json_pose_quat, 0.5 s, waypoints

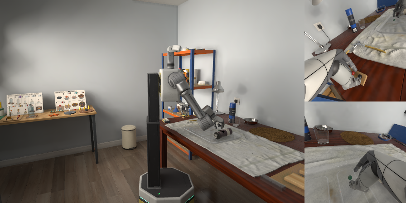R 517 7 53, 12 32 -94, 94 -35 0, 19, tips 15 26 134, 16 75 135, 7 47 80, -11 43 71. L 285 557 52, -5 -25 -97, -98 18 1, 12, tips 15 -31 134, 16 -70 136, 7 -47 80, -11 -44 72. Base. Camera -145 -1745 660, 1 98 -19, 100 -2 -2
{"right": {"position": [0.517, 0.007, 0.053], "rotation": [0.099, -0.810, -0.560, -0.144], "gripper": 0.019, "thumb": [0.015, 0.026, 0.134], "index": [0.016, 0.075, 0.135], "middle": [0.007, 0.047, 0.080], "ring": [-0.011, 0.043, 0.071]}, "left": {"position": [0.285, 0.557, 0.052], "rotation": [0.102, 0.635, -0.761, 0.081], "gripper": 0.012, "thumb": [0.015, -0.031, 0.134], "index": [0.016, -0.070, 0.136], "middle": [0.007, -0.047, 0.080], "ring": [-0.011, -0.044, 0.072]}, "base": [0.000, 0.000, 0.000]}

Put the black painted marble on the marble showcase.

{"right": {"position": [0.520, 0.015, 0.032], "rotation": [0.098, -0.810, -0.561, -0.142], "gripper": 0.018, "thumb": [0.014, 0.026, 0.134], "index": [0.016, 0.074, 0.135], "middle": [0.007, 0.047, 0.081]}, "left": {"position": [0.285, 0.553, 0.030], "rotation": [0.100, 0.635, -0.761, 0.084], "thumb": [0.015, -0.030, 0.134], "index": [0.016, -0.071, 0.135], "middle": [0.007, -0.047, 0.081]}}
